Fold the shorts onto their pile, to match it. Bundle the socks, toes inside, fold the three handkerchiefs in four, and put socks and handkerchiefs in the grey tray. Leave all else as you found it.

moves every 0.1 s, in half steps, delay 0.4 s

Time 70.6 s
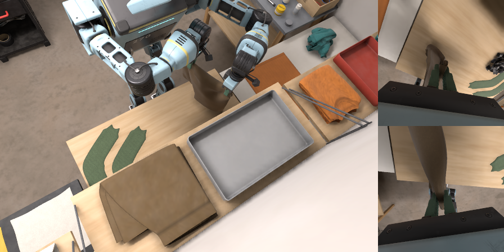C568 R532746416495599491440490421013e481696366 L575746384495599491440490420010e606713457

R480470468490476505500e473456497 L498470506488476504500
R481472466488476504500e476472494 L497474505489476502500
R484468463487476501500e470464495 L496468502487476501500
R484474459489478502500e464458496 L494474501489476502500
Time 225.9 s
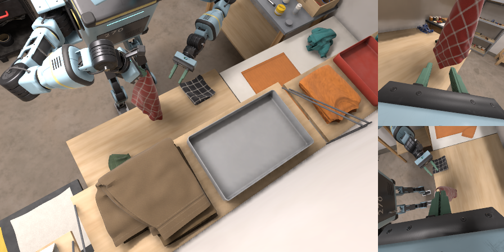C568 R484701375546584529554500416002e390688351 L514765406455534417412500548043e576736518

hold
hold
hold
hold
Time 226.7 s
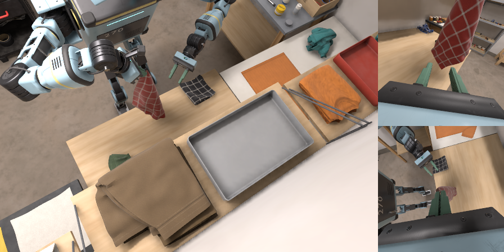C568 R484701375546584529554500416002e390688351 L514765406455534417412500548043e576736518

hold
hold
hold
hold
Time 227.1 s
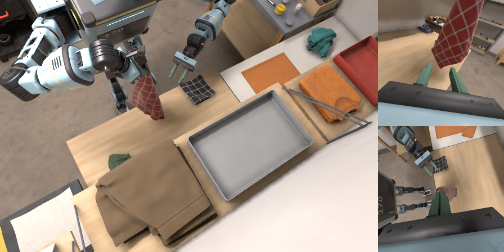C568 R484701375546584529554500416002e390688351 L514765406455534417412500548043e576736518

hold
hold
hold
hold
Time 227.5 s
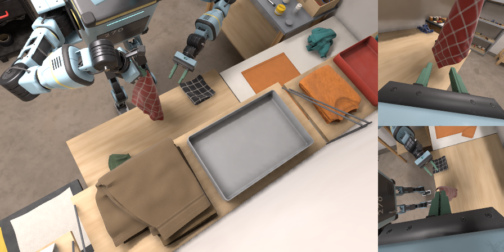C568 R484701375546584529554500416002e390688351 L514765406455534417412500548043e576736518

hold
hold
R501500498500508500500
R501500498503516502500
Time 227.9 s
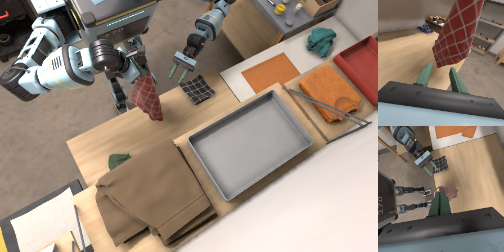C568 R484701375546584529554500416002e390688351 L514765406455534417412500548043e576736518

R500500500504524505500
R500500500505530508500
R502500501505534508500
R502500501506534506500
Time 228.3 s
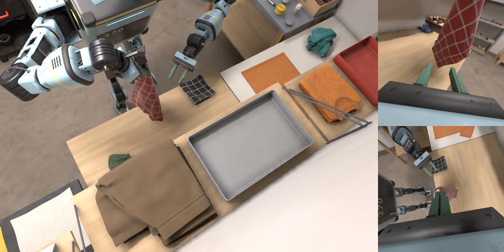C568 R484701375547584528550501413002e389688351 L514765406455534417412500548043e576736518

R500500500506534506500
R499500497507534507500
R501500498506534509500e497476508
R501500498505534508500
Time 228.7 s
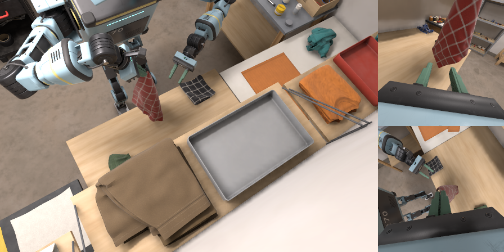C568 R484701375548586520528506404002e388685352 L514765406455534417412500548043e576736518

R500500500505534508500
R500500500506534506500
R500500500506534506500
R498502499506534509500
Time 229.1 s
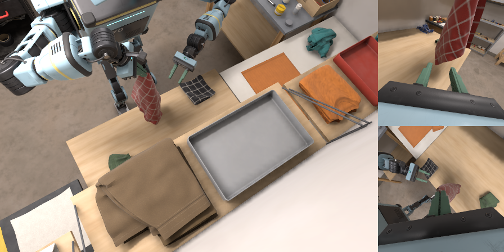C568 R484701374547588511502512401002e388681353 L514766406455534418412500548043e576736518

R498500499506534509500
R501500498506534506500
R501500498505534503500e505482508
R501502498506534502500
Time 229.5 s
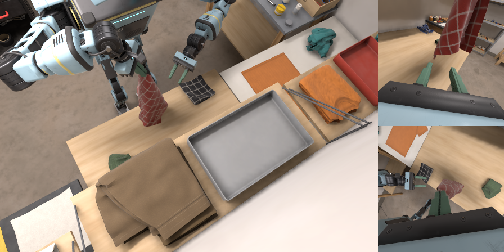C568 R484701374544590503475516404002e389677355 L514765406455534417412500548043e576736518

R501500498509534501500
R500500500509534501500
R500500500507534500500e499482509
R501500498507534500500
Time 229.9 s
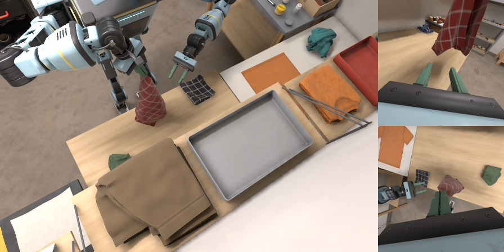C568 R484701374540591496450518415002e391673356 L514765406455534417412500548043e576736518

R501500498507534500500
R501502498507534500500
R500502500507534500500
R500500500507534500500
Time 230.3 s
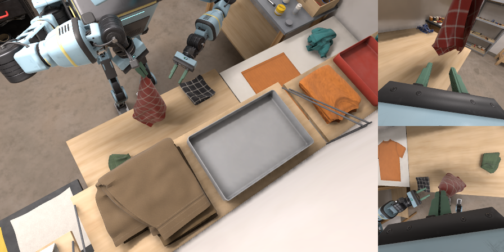C568 R485701374539592491430523433002e391670358 L514766406455534418412500548043e576736518

R500500500507534500500
R500500500509536501500e505482510
R500502500509534501500
R500502500507532500500
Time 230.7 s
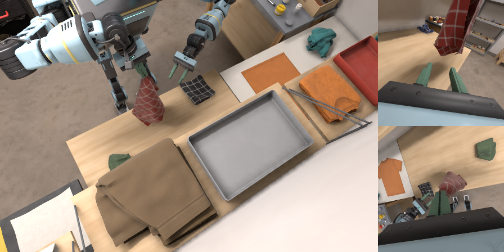C568 R485702374536593487415527455002e392668359 L514765406455534417412500548043e576736518

R500500500506528499500
R498500499504520501500
R498500499503510499500
hold
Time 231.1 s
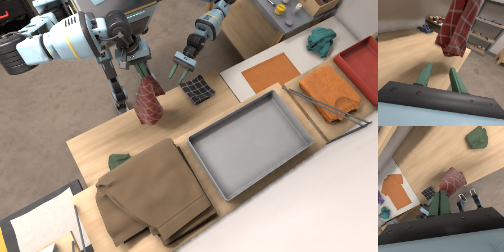C568 R485702374531594484406528481002e394664361 L514766406455534417412500548043e576736518

R500500500500500500500
hold
hold
hold
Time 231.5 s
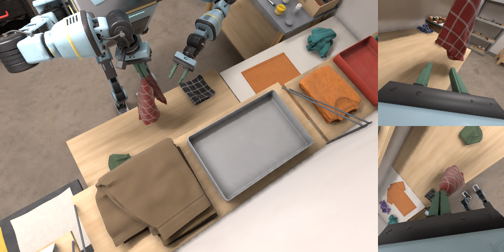C568 R485702374530594483405529493002e395663362 L514765406455534417412500548043e576736518

hold
hold
hold
hold
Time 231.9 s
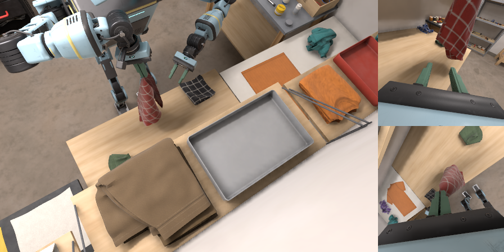C568 R485702374530594483405529493002e395663362 L514765406455534417412500548043e576736518

hold
hold
hold
hold
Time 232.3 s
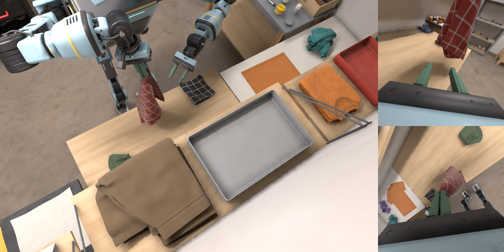C568 R485702374530594483405529493002e395663362 L514765406455534417412500548043e576736518

hold
hold
hold
hold
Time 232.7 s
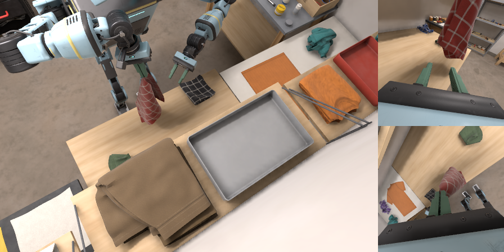C568 R485702374530594483405529493002e395663362 L514765406455534417412500548043e576736518

hold
hold
hold
hold
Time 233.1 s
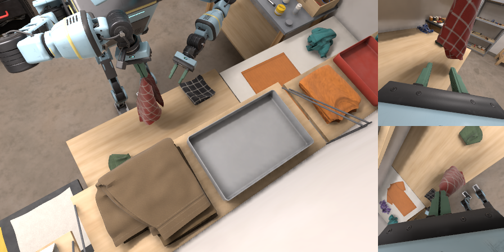C568 R485702374530594483405529493002e395663362 L514765406455534417412500548043e576736518

hold
hold
hold
hold
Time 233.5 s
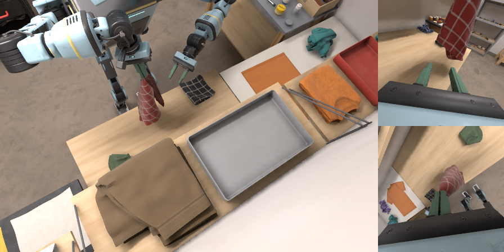C568 R485702374530594483405529493002e395663362 L514765406455534417412500548043e576736518

hold
hold
hold
hold
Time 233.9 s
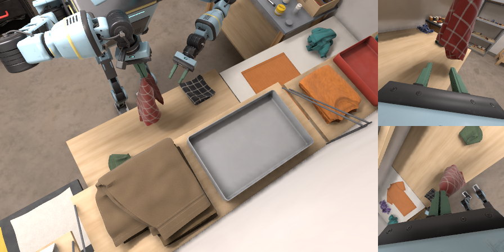C568 R485702374530594483405529493002e395663362 L514765406455534417412500548043e576736518

hold
hold
hold
hold
